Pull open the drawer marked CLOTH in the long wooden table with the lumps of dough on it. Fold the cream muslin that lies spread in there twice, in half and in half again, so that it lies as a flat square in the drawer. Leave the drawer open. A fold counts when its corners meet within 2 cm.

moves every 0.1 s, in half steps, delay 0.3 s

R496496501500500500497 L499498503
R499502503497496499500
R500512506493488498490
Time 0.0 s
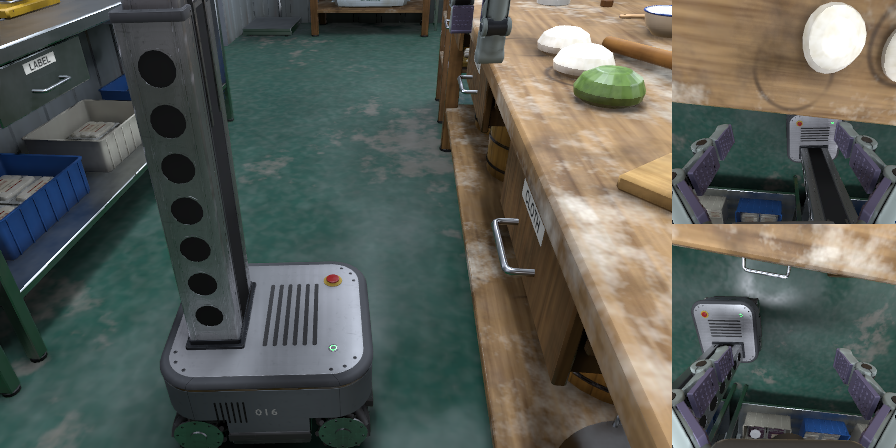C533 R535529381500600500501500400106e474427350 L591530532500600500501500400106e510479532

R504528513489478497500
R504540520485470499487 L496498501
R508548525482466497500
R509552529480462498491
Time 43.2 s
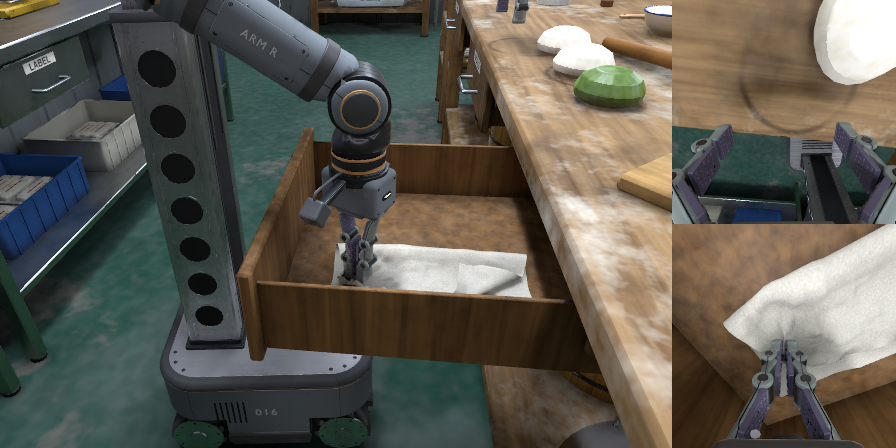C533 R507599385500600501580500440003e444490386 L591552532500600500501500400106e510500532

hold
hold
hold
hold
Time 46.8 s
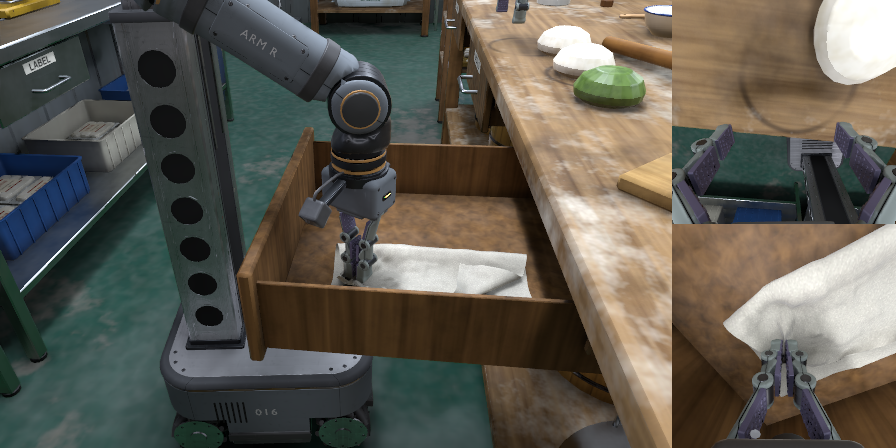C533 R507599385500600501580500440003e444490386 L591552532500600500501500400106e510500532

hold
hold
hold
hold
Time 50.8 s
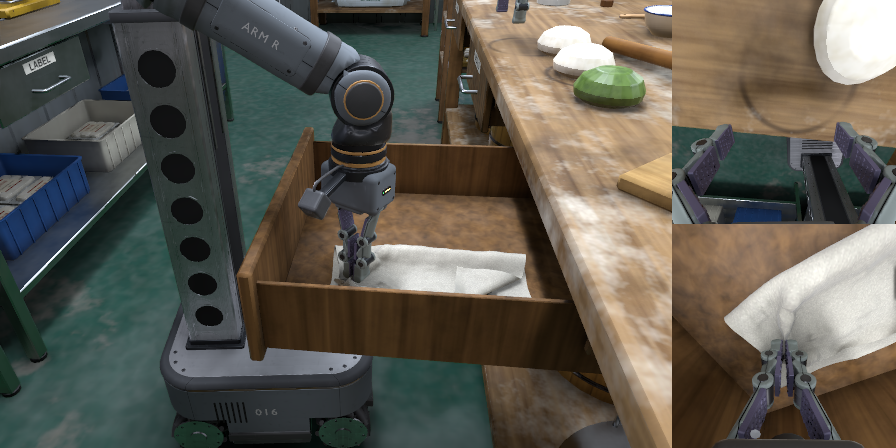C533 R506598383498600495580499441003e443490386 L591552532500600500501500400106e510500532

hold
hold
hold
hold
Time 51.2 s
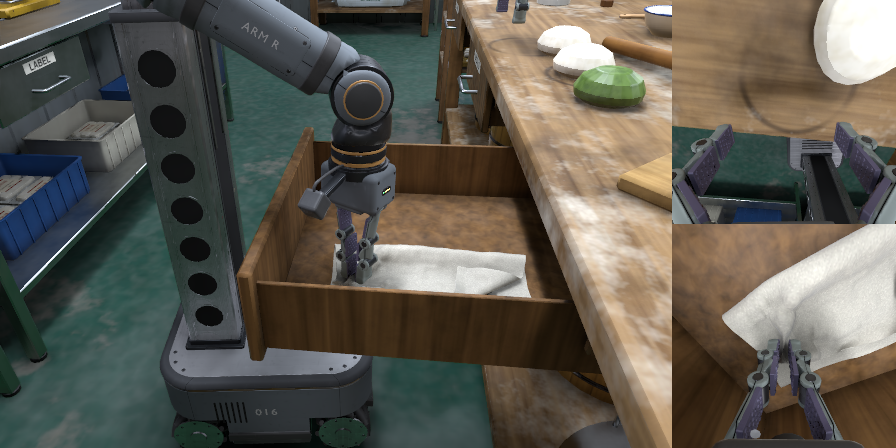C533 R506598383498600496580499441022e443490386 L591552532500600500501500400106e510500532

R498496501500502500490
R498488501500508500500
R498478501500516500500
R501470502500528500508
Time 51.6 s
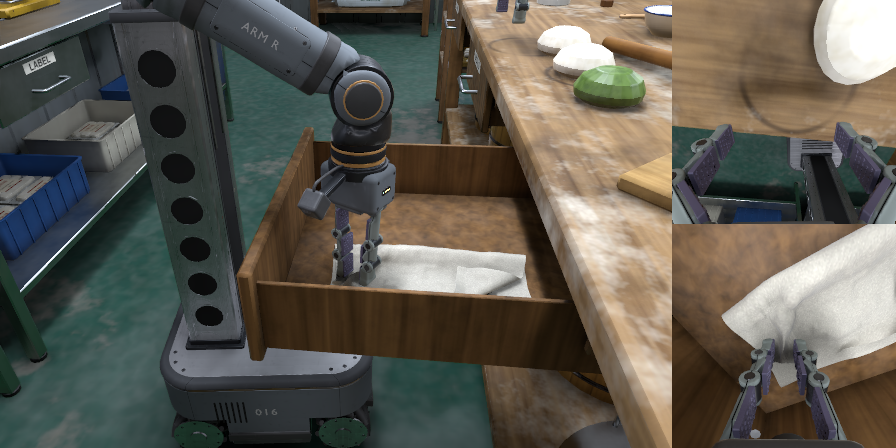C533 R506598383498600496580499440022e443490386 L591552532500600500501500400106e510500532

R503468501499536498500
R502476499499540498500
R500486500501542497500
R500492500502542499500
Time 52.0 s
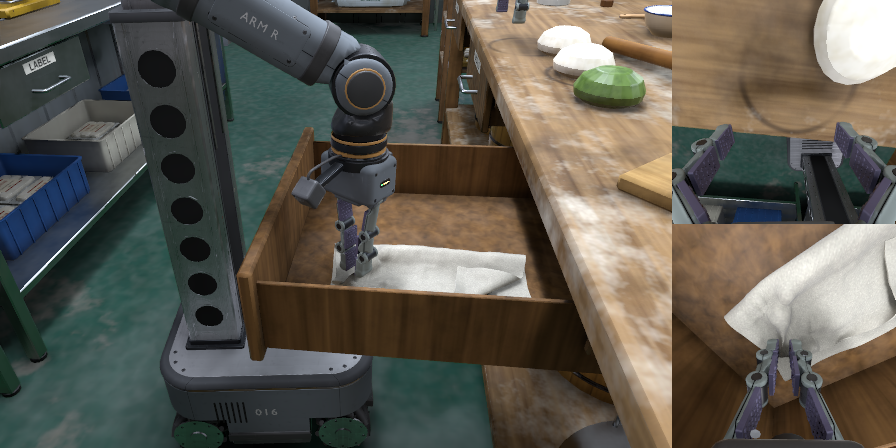C533 R506593383497600496569499427012e443487383 L591552532500600500501500400106e510500532

R500492500501544497500
R500492500499544498500
R500494500499544498500
R500494500502542499500
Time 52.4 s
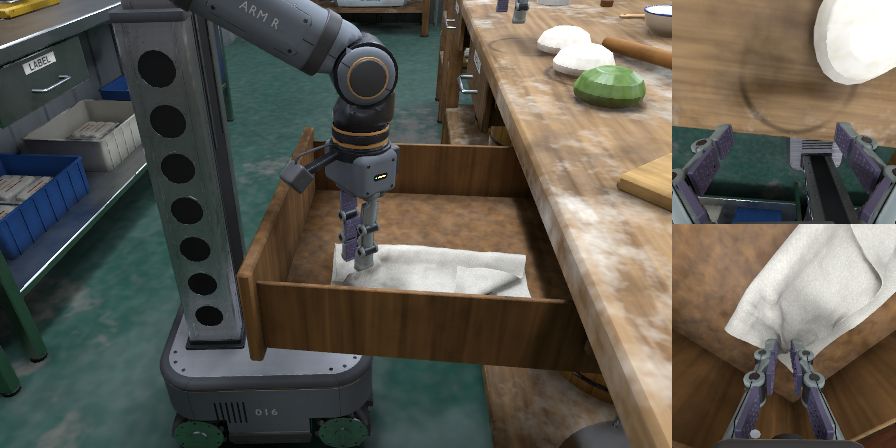C533 R506591383497600497547499412024e443486381 L591552532500600500501500400106e510500532

R500494500502542499500
R500494500501542497500
R500494500499542498500
R500494500499542498500
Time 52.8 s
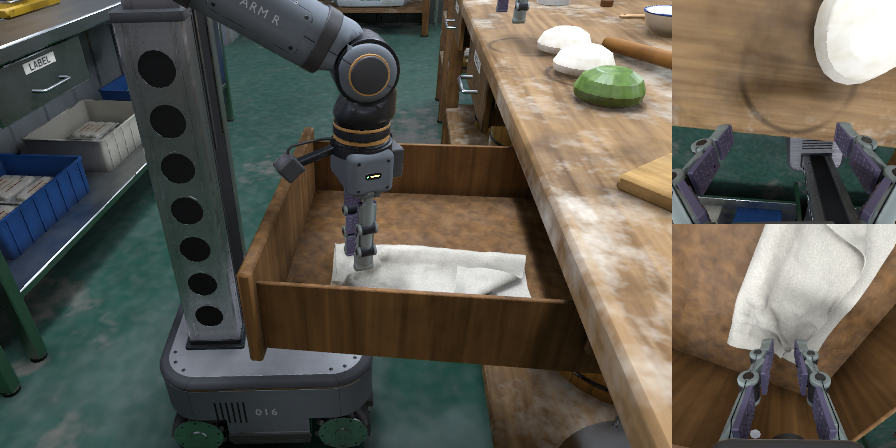C533 R507591383497600498525499403024e443485380 L591552532500600500501500400106e510500532

R500494500499542498500
R500494500501544497500
R500494500501544497500
R502494499502542499500
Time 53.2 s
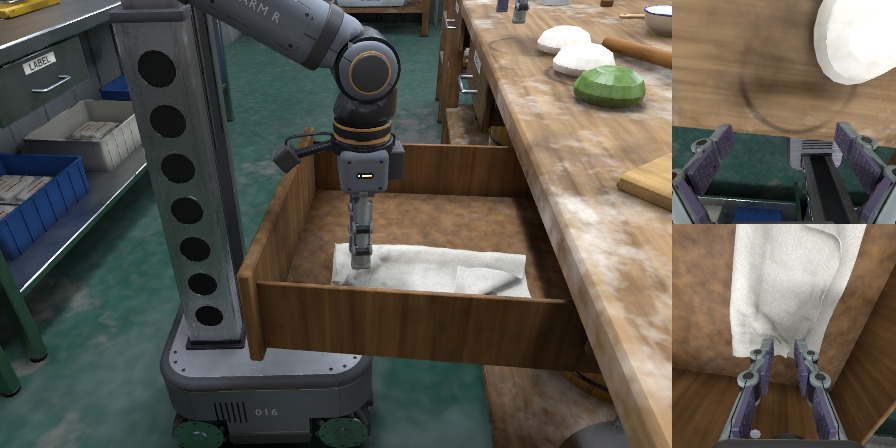C533 R507590383498600498496498400024e443484379 L591552532500600500501500400106e510500532

R502494499500542500500
R502492499499542498500
R500492500499542498500
R500494500501542497500
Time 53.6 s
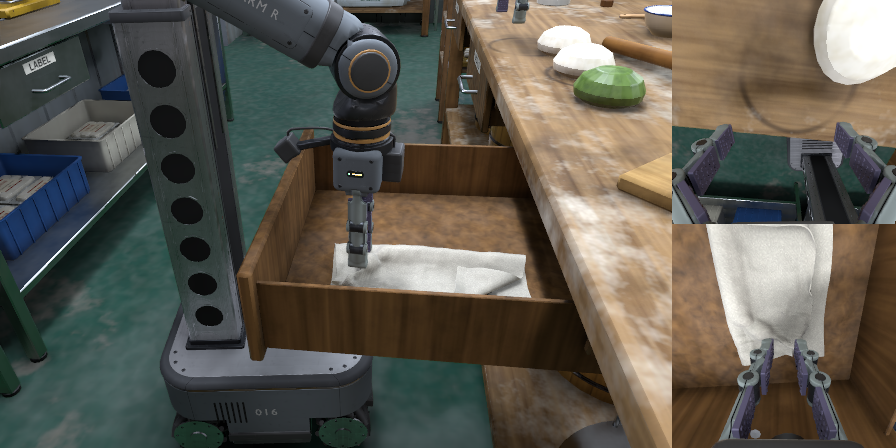C533 R507589382498600500473499404024e443483377 L591552532500600500501500400106e510500532

R500494500501538497500
R500496500501532497500
R500496500500522500500
R500496500500514500500
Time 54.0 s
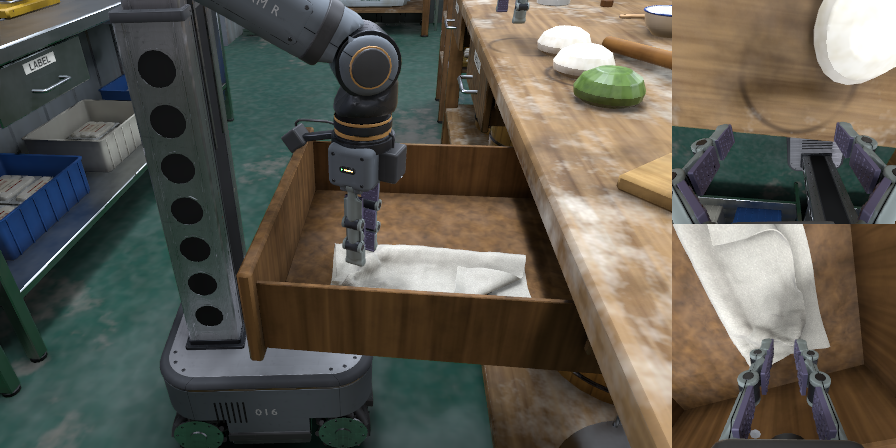C533 R508588382500600500447500415024e443482376 L591552532500600500501500400106e510500532

hold
R498498501
hold
hold
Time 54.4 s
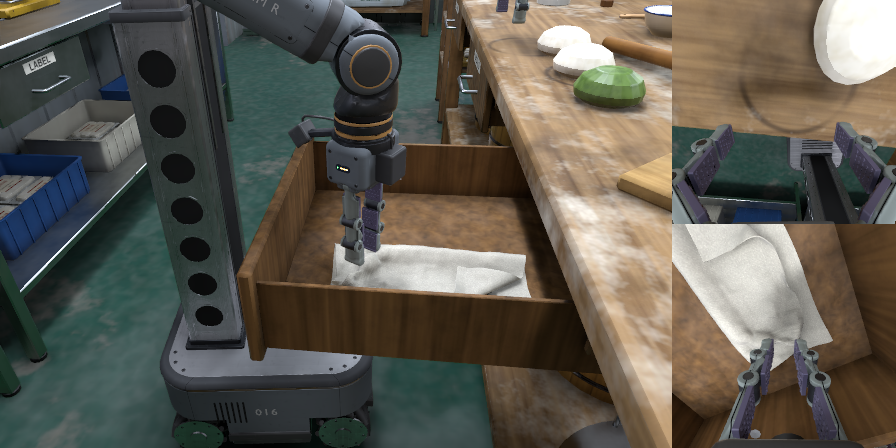C533 R508588382500600500440500420024e444481376 L591552532500600500501500400106e510500532

R485508500500492500500
R474518498500484500500
R463532497500476500500
R463538495499476498500
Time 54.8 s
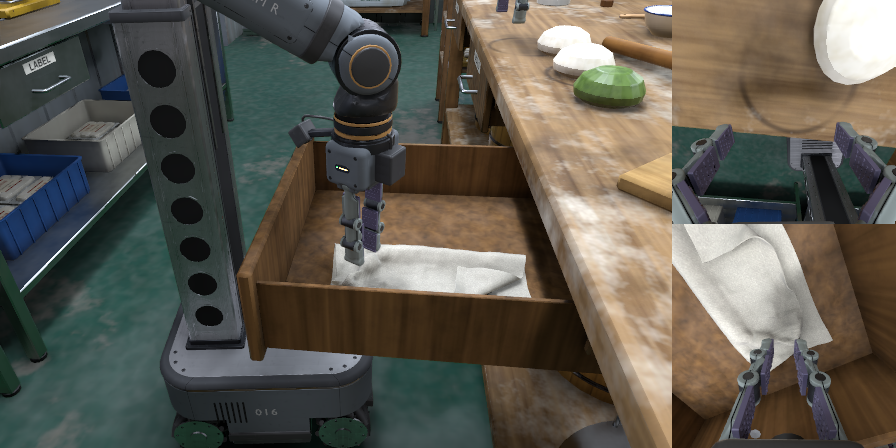C533 R507588382500600500441500420024e443481376 L591552532500600500501500400106e510500532

R472540496497484499500
R485536499498492501500
R497528503
R501520502
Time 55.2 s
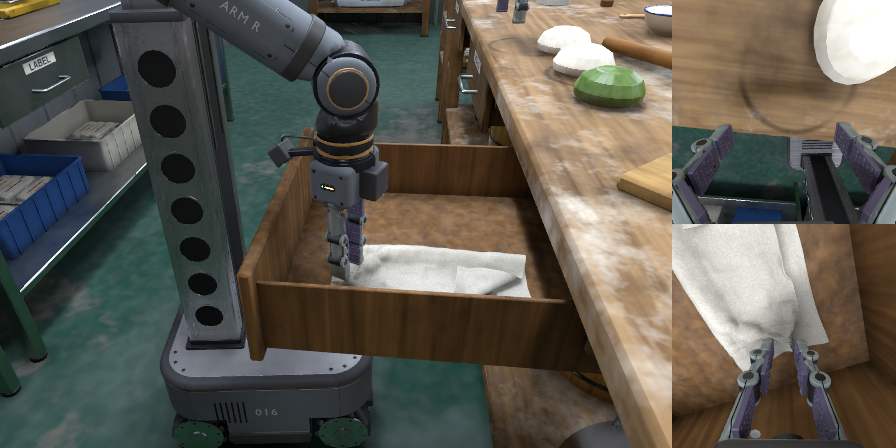C533 R501596381500600500452500412024e441483380 L591552532500600500501500400106e510500532

R500510500
R498504501
hold
R498500501499500498476
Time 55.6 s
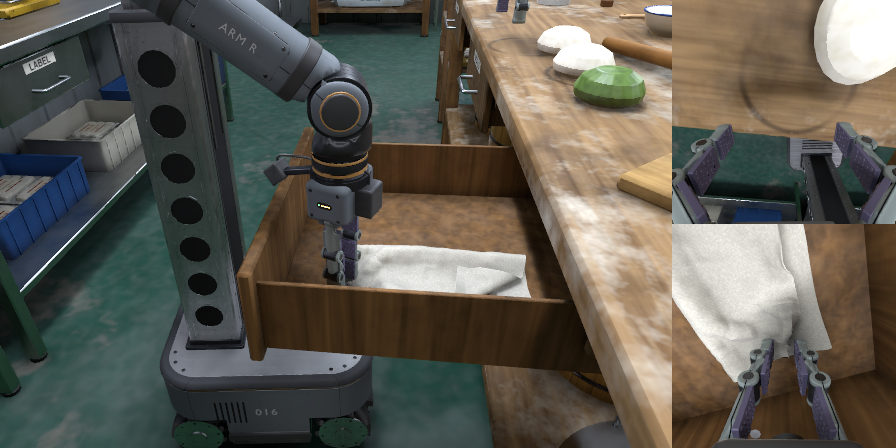C533 R501599381500600500453500412024e442487383 L591552532500600500501500400106e510500532

R500498500
R498498501500500500500
hold
hold
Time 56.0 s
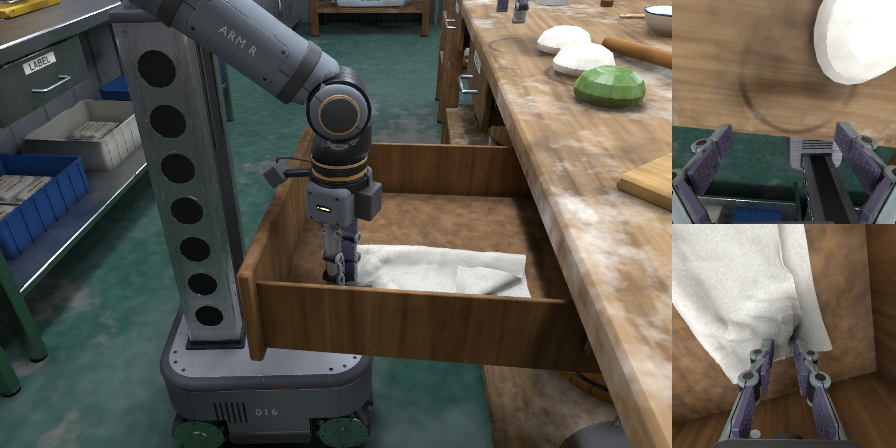C533 R501600381500600500453500412020e442487383 L591552532500600500501500400106e510500532

hold
hold
hold
hold
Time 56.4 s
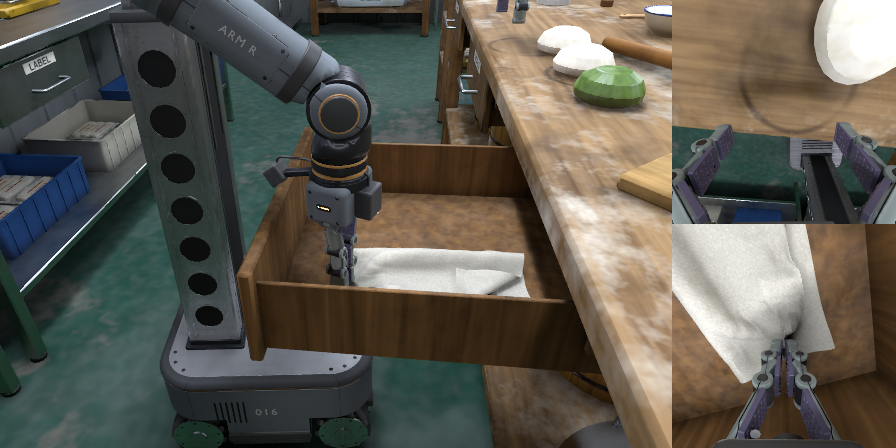C533 R501599381500600500453500412003e442487383 L591552532500600500501500400106e510500532

R501492504495500504500
R504482507487500506500
R509474514480500511500
R510470518475502512500
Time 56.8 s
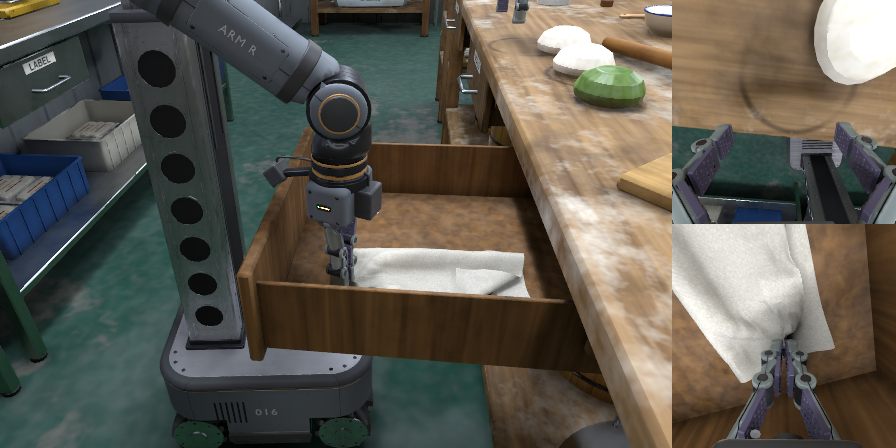C533 R501599381499600498453498412003e442487383 L591552532500600500501500400106e510500532

R511470522473502513500
R512472524473500513500
R512480525476500512500
R513488527480500511500
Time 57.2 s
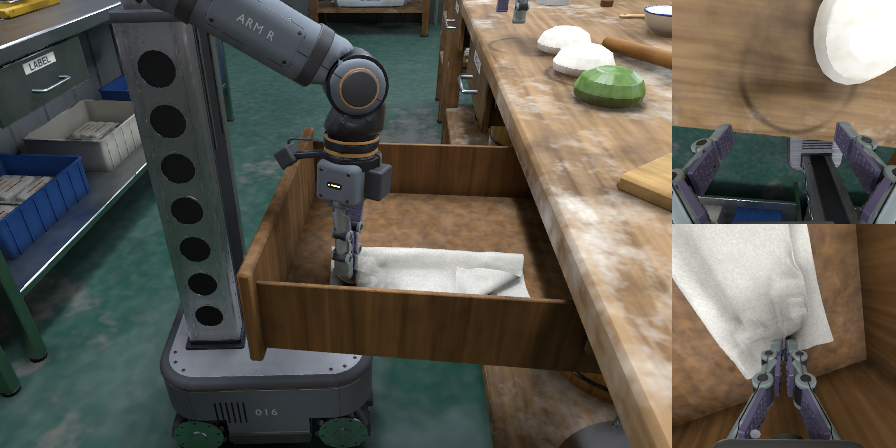C533 R503594384492599486453484413003e441491389 L591552532500600500501500400106e510500532

R514496531483500507500
R515502533489500506500
R514508531498500501500
R512514524509500495500
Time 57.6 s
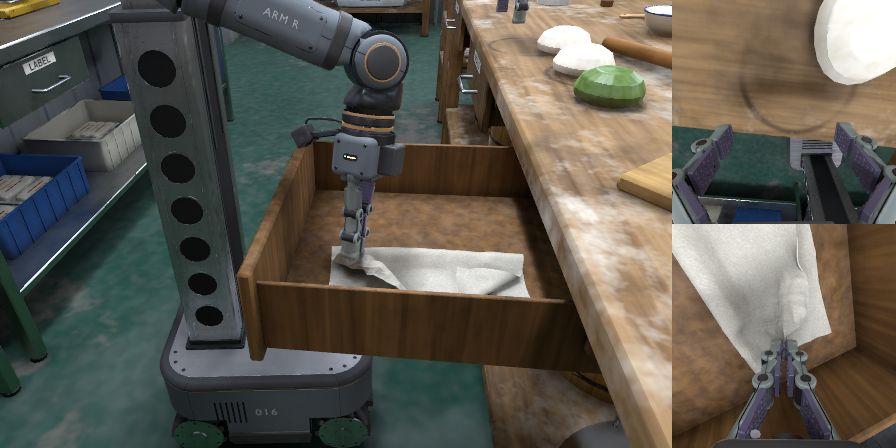C533 R506592389486595473455469416003e443497401 L591552532500600500501500400106e510500532

R508522518522500489500
R505526517529500485500
R504524511532500483500
R502520508532500483500
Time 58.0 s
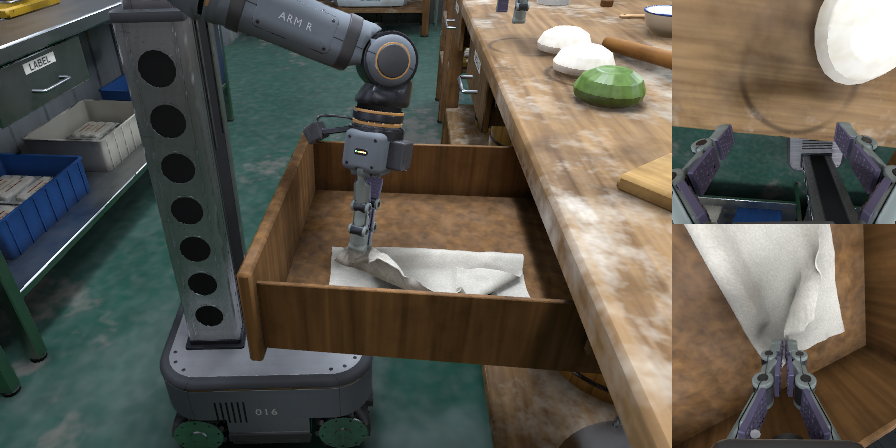C533 R508594393487596476454473415003e445499405 L591552533500600500501500400106e510500532

R501516504529500485500
R499510503522500489500
R498504501
hold
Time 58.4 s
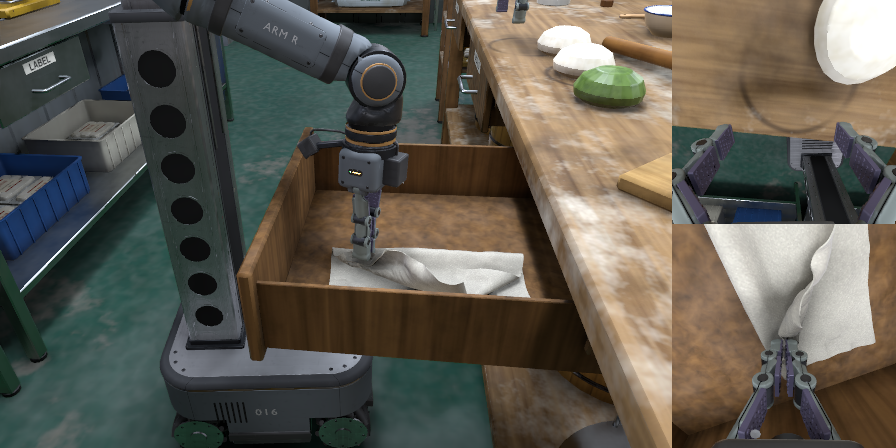C533 R509599395498600496453496412003e443496397 L591552532500600500501500400106e510500532

R498502501
hold
hold
R498498501494500502500
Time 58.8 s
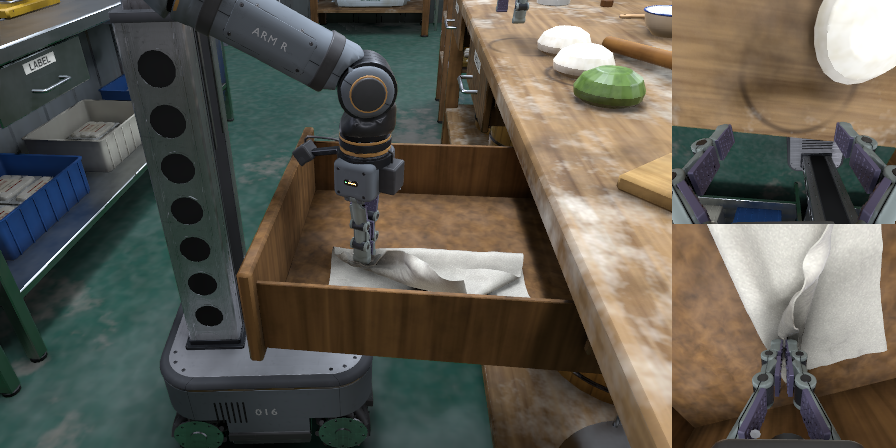C533 R509599395500600500453500412003e443495395 L591552532500600500501500400106e510500532

R499494503487500506500
R499488503476500512500
R498484501468502517500
R497482497464502518500
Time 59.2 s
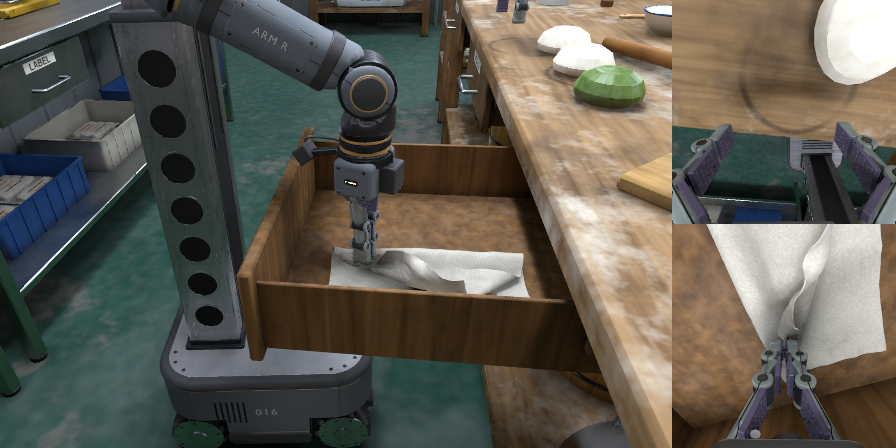C533 R509599395498600496453495412003e443495396 L591552532500600500501500400106e510500532

R493482492462502518500
R491486484460500519500
R487490479461500521500
R489492478464500518500
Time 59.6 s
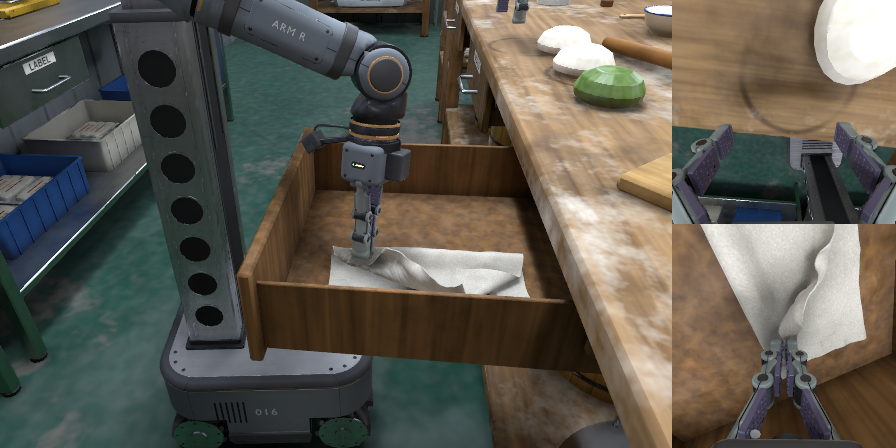C533 R508596394487596475454472416003e445500406 L591552532500600500501500400106e510500532

R487494479469500516500
R486500475475500512500
R482506470480500511500
R481512466
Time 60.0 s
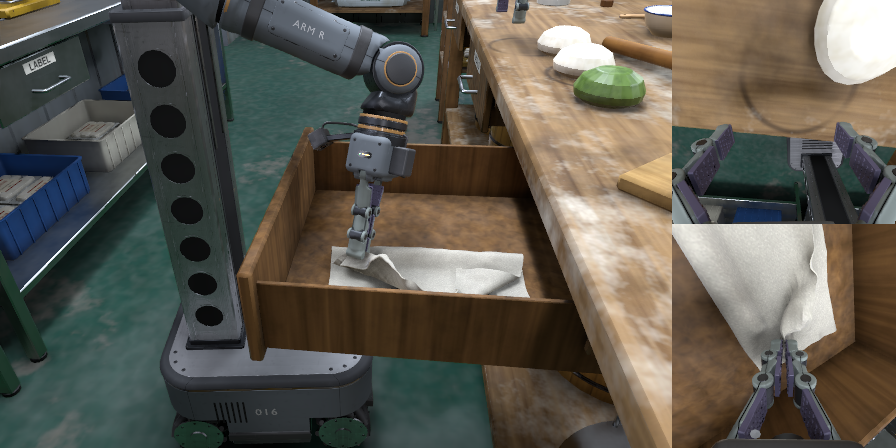C533 R506595390477587456458450424003e450503415 L591552532500600500501500400106e510500532

R481514466
R485514471503500497500
R487512479507500496500
R492508488507500496500
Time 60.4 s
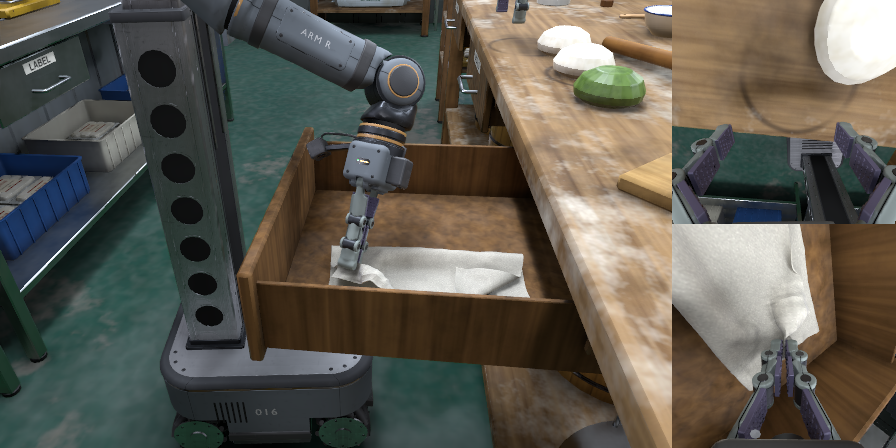C533 R503597385473583451460444427003e452504414 L591552532500600500501500400106e510500532

hold
hold
hold
R498496501
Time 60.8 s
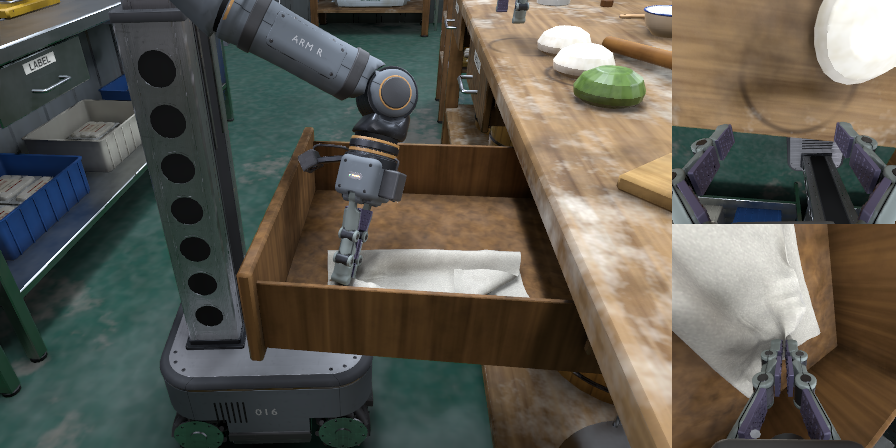C533 R502599382475585454459447426003e450503411 L591552532500600500501500400106e510500532

R498496501500500500512
hold
hold
hold
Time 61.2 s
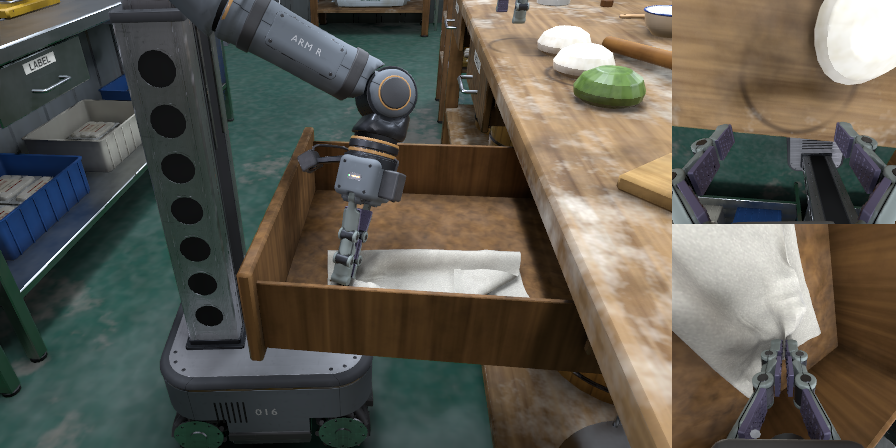C533 R502598382475585454459447425003e450503410 L591552532500600500501500400106e510500532

hold
hold
R501494502500500500505
R502476508
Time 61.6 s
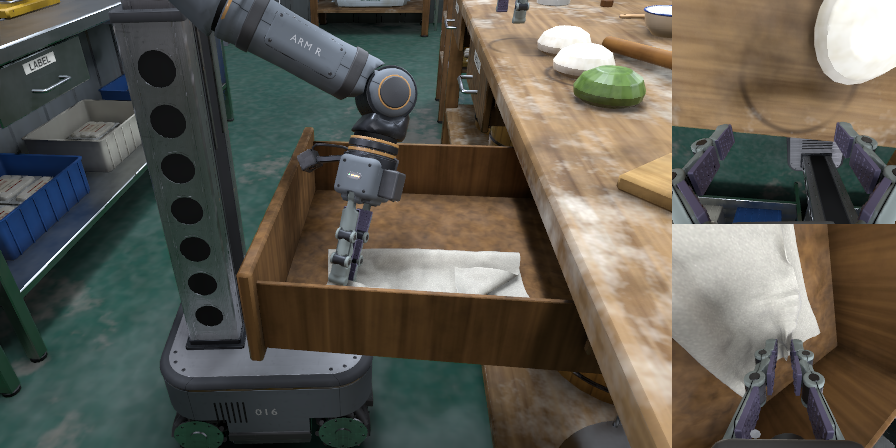C533 R502598382475585454459447425015e450503410 L591552532500600500501500400106e510500532

R506458511502498499500
R502458506511496494500
R499470496524492490500
R493482485533488485500
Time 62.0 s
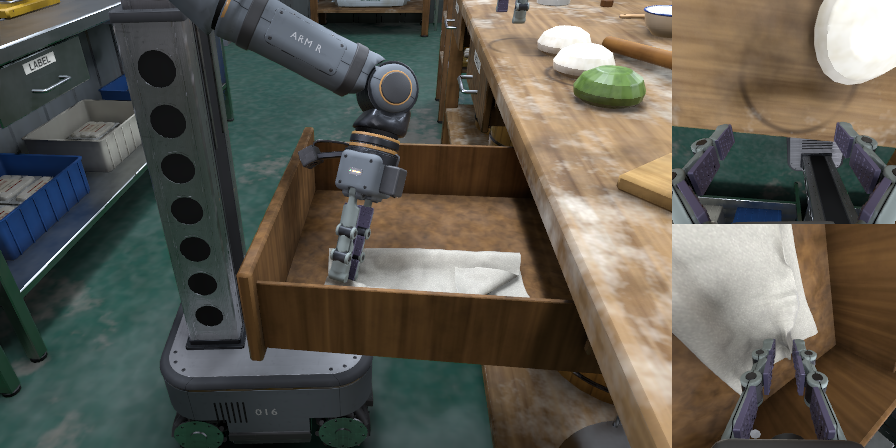C533 R503595383475585454459448425020e449502410 L591552532500600500501500400106e510500532

R491486480537488484500
R490488476539486483500
R490488476541486485500
R491488478541486485500
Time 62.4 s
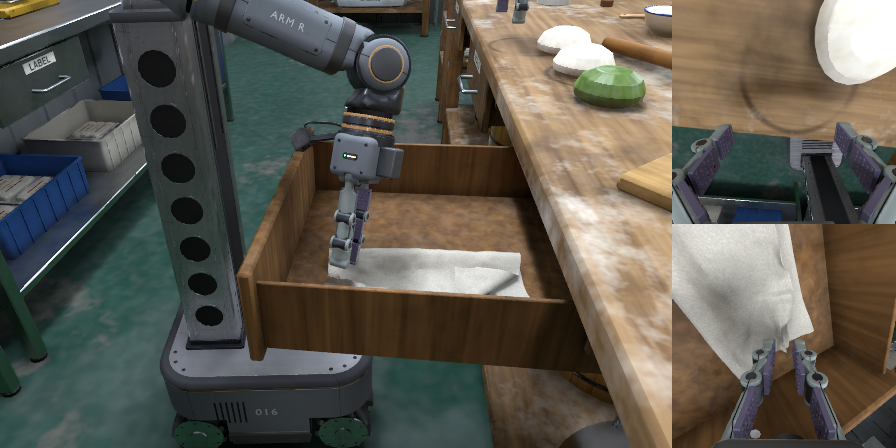C533 R502591382484593467461464415020e442495398 L591552532500600500501500400106e510500532

R491486480537488486503
R493488483529492486500
R494490487522494491500
R496494493513496494500
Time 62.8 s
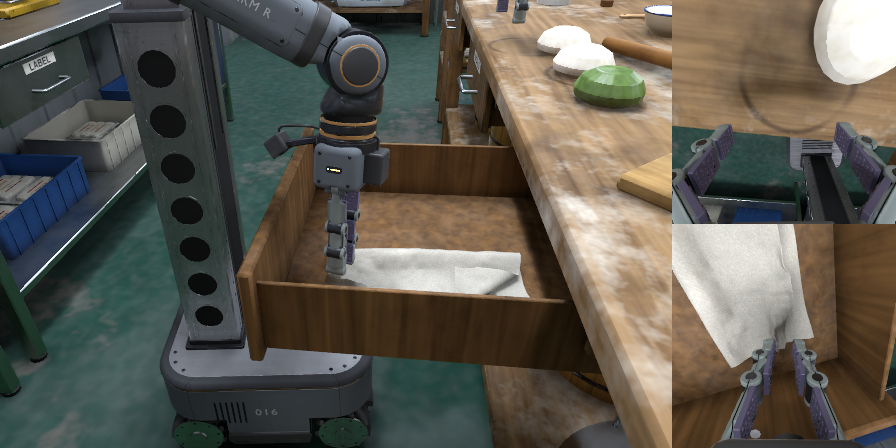C533 R501589378495599490466489407020e441481377 L591552532500600500501500400106e510500532

hold
hold
hold
hold
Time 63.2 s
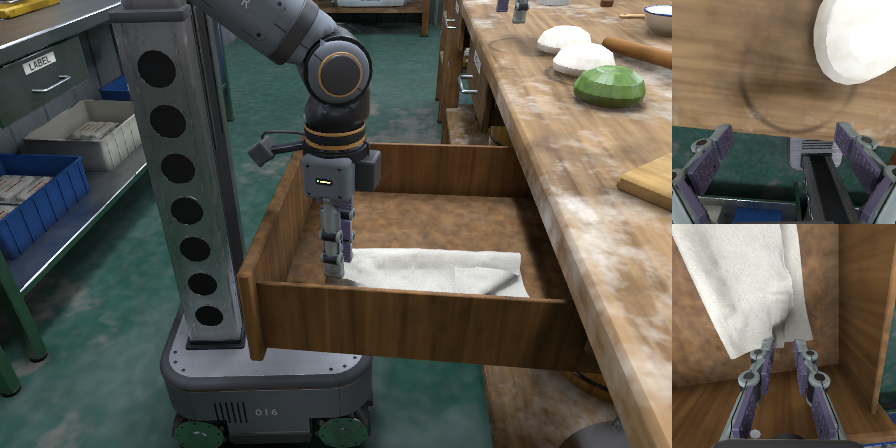C533 R500588376500600500469500405023e442474370 L591552532500600500501500400106e510500532

hold
R498504507500492500497
R496510514500484500494
R493518523500474500500
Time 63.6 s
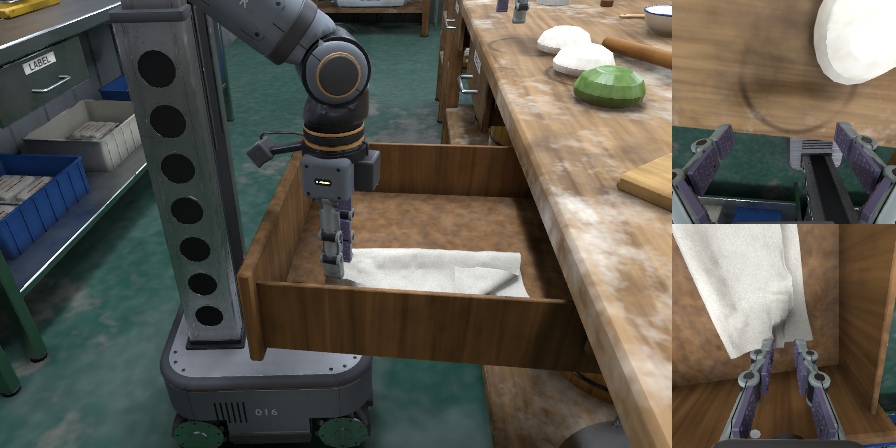C533 R500588376500600500469500405023e442474370 L591552532500600500501500400106e510500532

R492522528500468500496
R493530525500472500500
R495534518500478500500
R497536509
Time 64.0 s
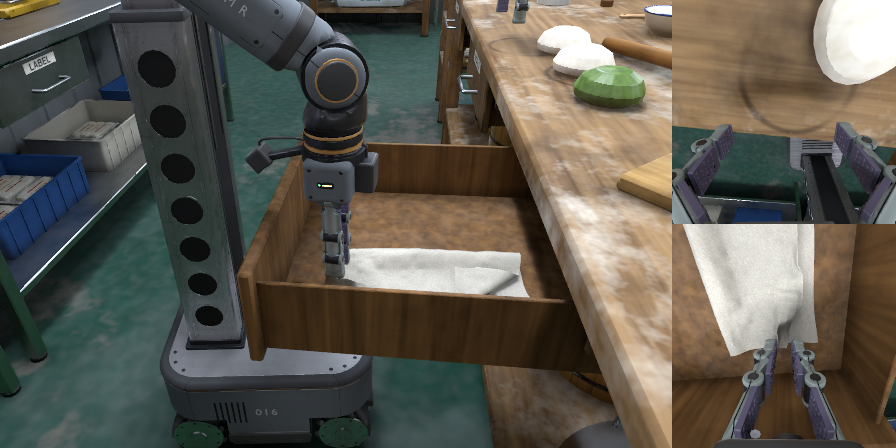C533 R499591379500600500481500402016e441478375 L591552532500600500501500400106e510500532

R497530505
R499524503
R499516503
R498508501
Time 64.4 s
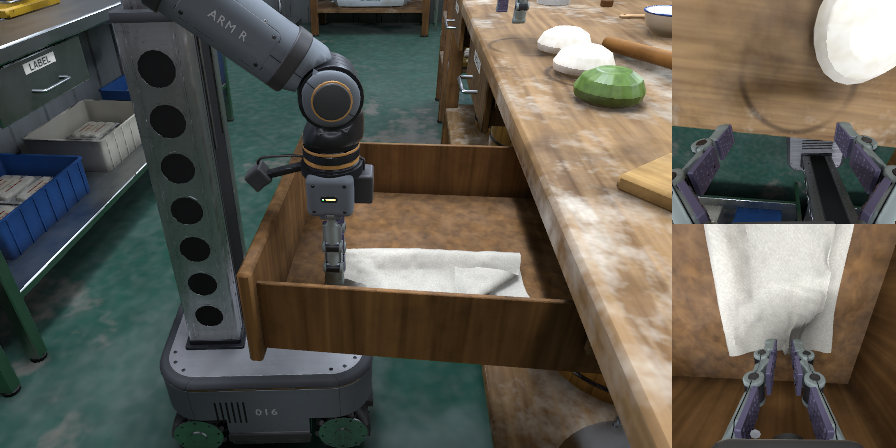C533 R499597381500600500491500400016e440484381 L591552532500600500501500400106e510500532

R498502501500500500504
R497500497
R498500492500500500511
R497500490
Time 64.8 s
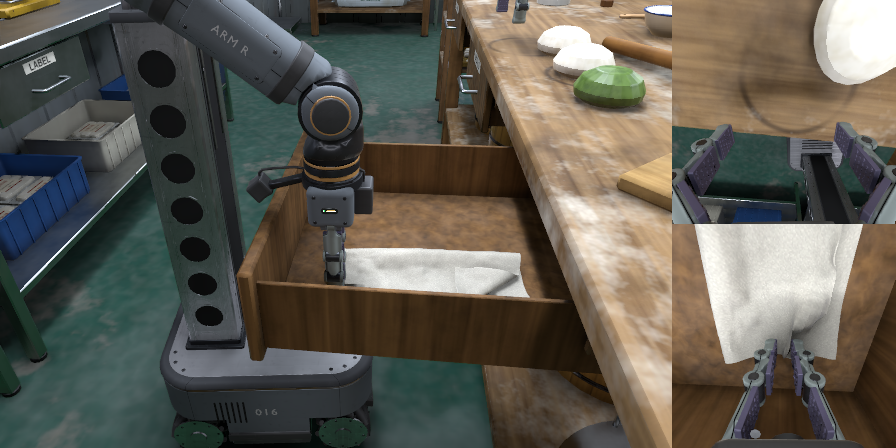C533 R499600382500600500491500400016e441486383 L591552532500600500501500400106e510500532

R499500490500500500510
R497500490
R498500488500500500511
R496500489
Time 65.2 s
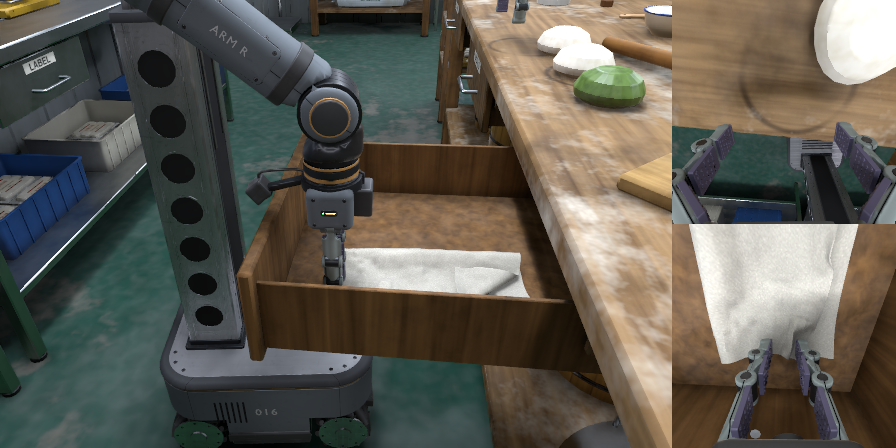C533 R499600380500600500491500400032e441486382 L591552532500600500501500400106e510500532

R498500488500500500511
R499500490
R499502490499500498507
hold
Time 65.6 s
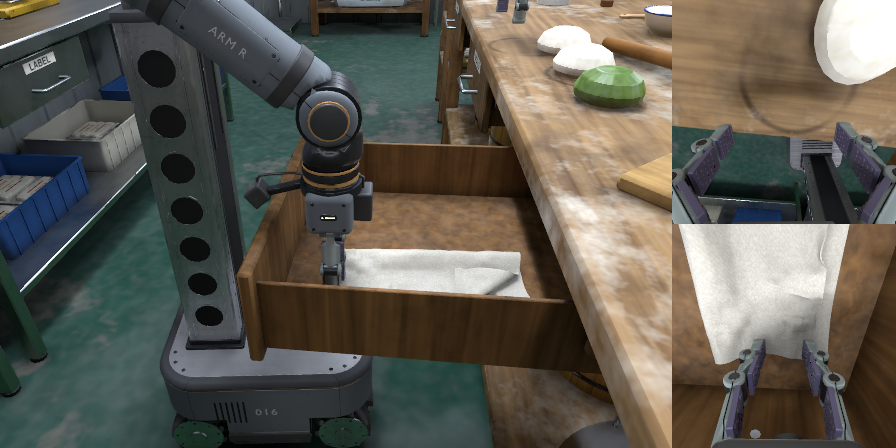C533 R499600378500600500491500400048e442485381 L591552532500600500501500400106e510500532

hold
hold
hold
R500478500
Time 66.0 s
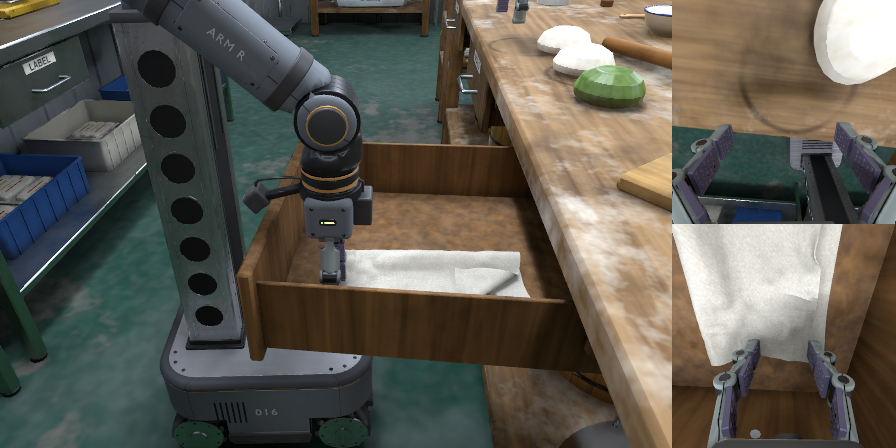C533 R499600377500600500491500400055e442485381 L591552532500600500501500400106e510500532

R505458503500498500494
R519454507500488500500
R535466512500476500490
R554478516500466500500
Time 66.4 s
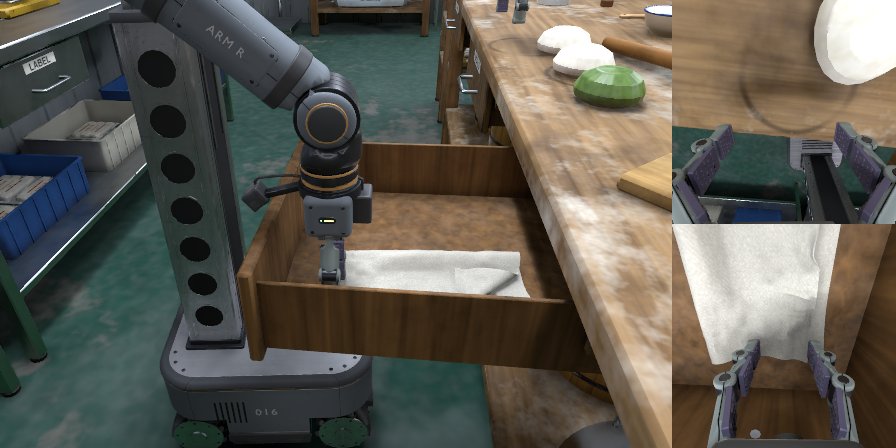C533 R499597376500600500491500400055e441482378 L591552532500600500501500400106e510500532

R564482517500460500490
R569486518500458500500
R571486519500458500493
R571486519498458501500
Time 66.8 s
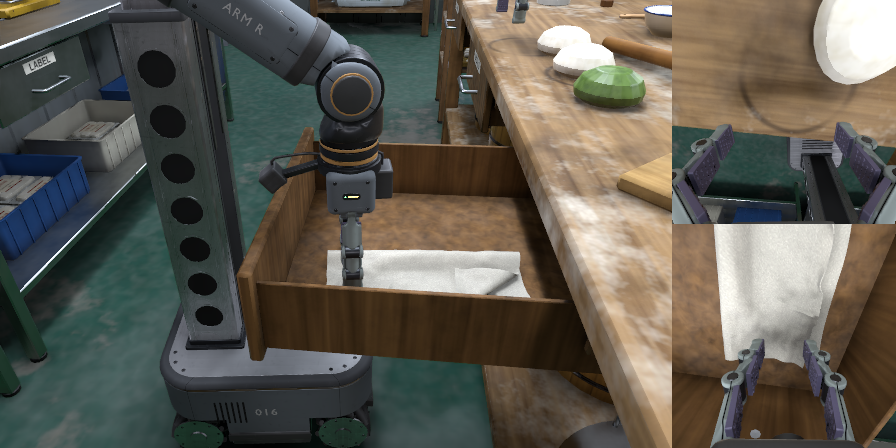C533 R507592379500600500509500400040e444483377 L591552532500600500501500400106e510500532

R571486519498456501493
R569486520500456500500
R569486520500456500494
R569486518499458498500
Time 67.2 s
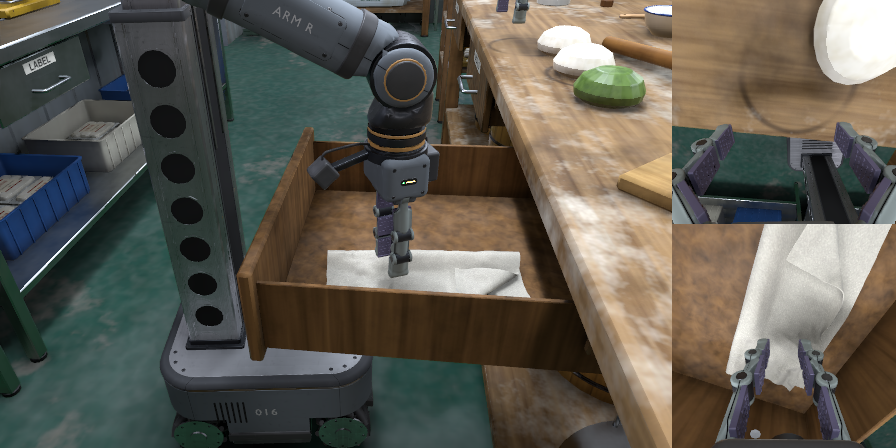C533 R520590381500600500535500406029e451491381 L591552532500600500501500400106e510500532

R564486517499462498497
R550490513500470500500
R537492509500478500500
R519494507500486500500
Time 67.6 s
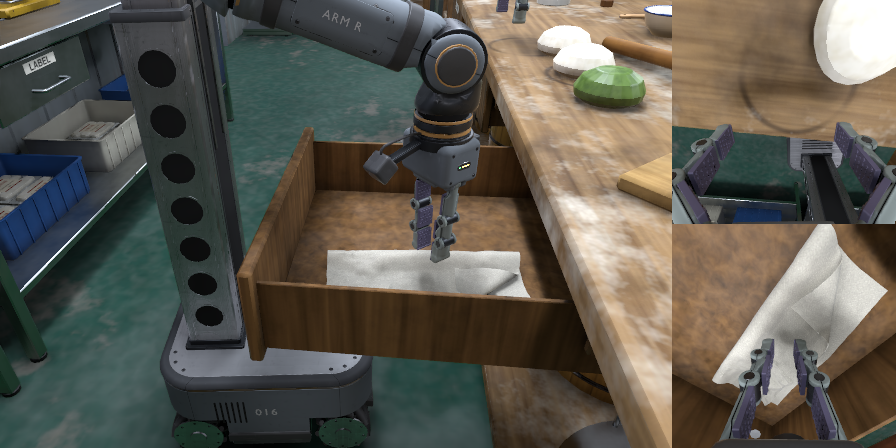C533 R534588385500600500560500420020e459497386 L591552532500600500501500400106e510501532

R508496504
hold
hold
hold
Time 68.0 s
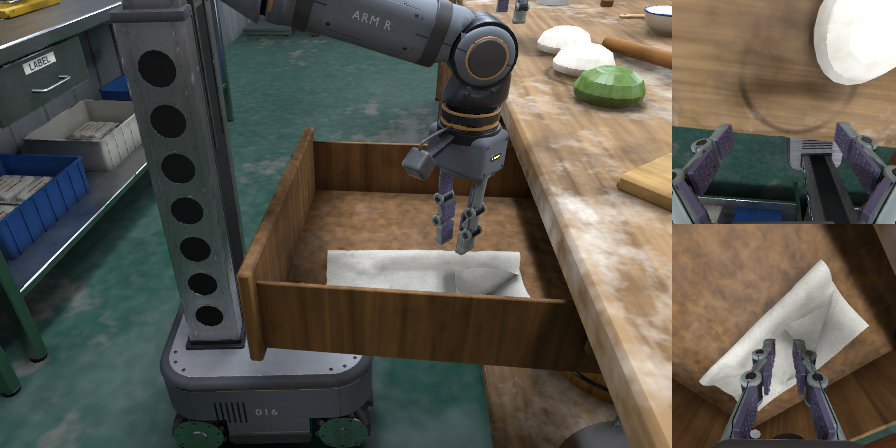C533 R538587386499600500567500426020e463499388 L591552532500600500501500400106e510501532

R511510501499500498503
R521524500
R521540502
R511548503
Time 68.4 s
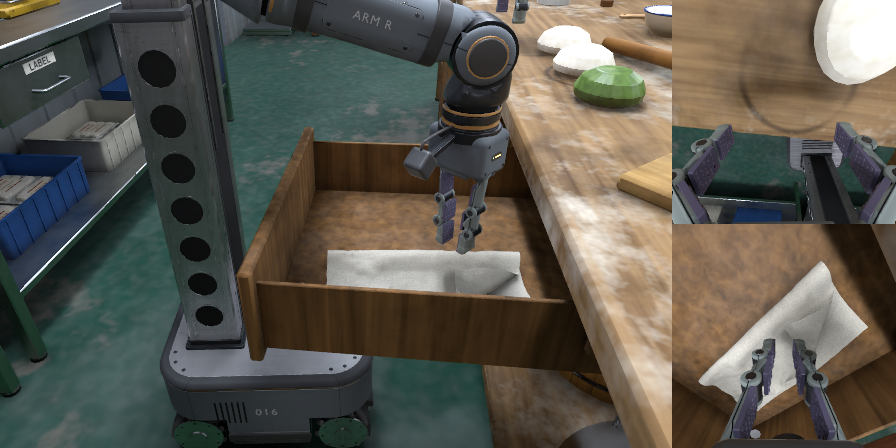C533 R538588386500600500567500426020e463499389 L591552532500600500501500400106e510501532

R503544501
R498532501
R498522501
R498516501
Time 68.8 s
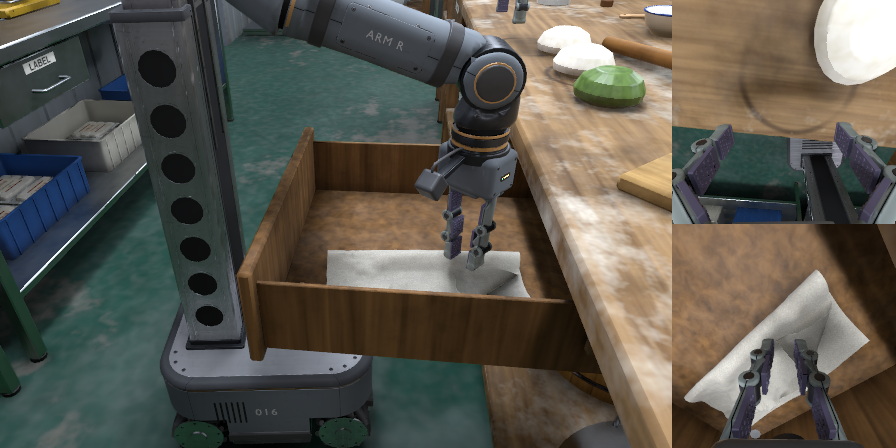C533 R541597386500600500567500426023e469502393 L591552532500600500501500400106e510501532

R498508501497500499497
R498502501497500499509
hold
hold
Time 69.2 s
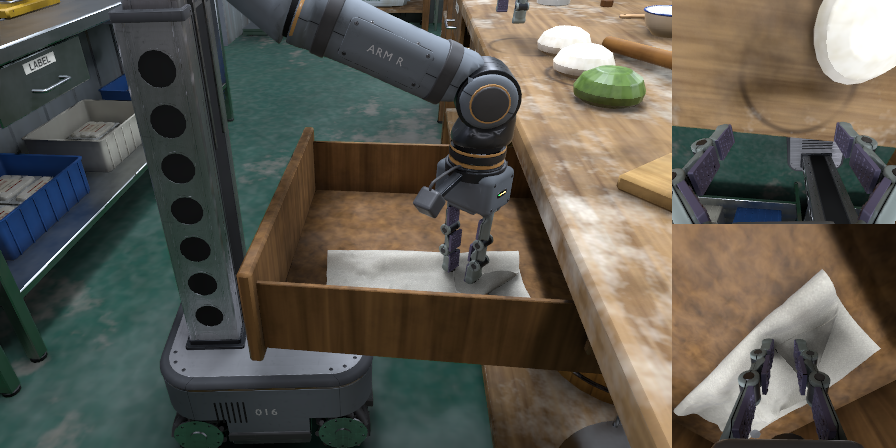C533 R541600386500600500567500426023e470503395 L591552532500600500501500400106e510501532

hold
R498498501500500500490
R500498500500500500490
R500498500500500500490
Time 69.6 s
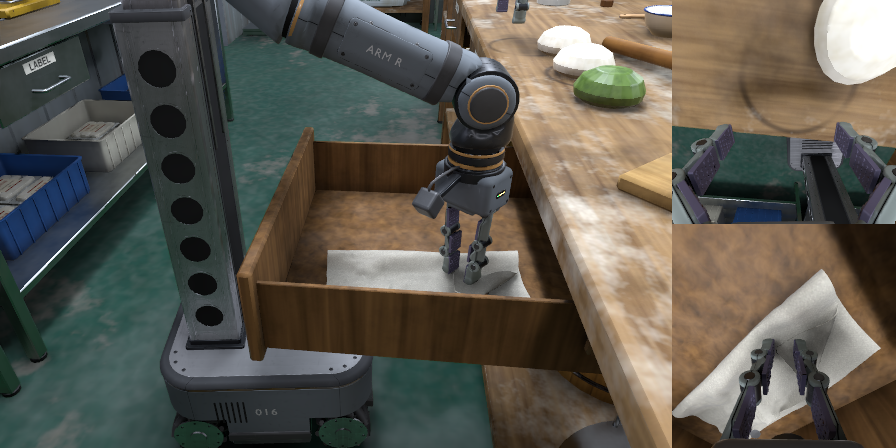C533 R541600386501600499567499426022e470503395 L591552532500600500501500400106e510501532

R500498500500500500493
R498498501500500500494
hold
R498498501500500500495
